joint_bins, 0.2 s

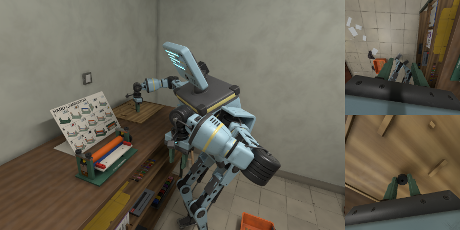R joints 110 103 -93 94 -90 82 -14, 312 -660 39, 0 -1 -100, 10 -99 1, 27. L joints 127 71 -75 123 107 -109 -94, 380 338 221, 0 0 -100, 51 -86 0, 48. Torso joints 416. Base. Camera 673 918 719, -37 -83 -41, -92 38 5

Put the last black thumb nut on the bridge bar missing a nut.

142 127 136 142 126 150 141 0 129 128 129 128 129 127 128 112 127 128 128 128
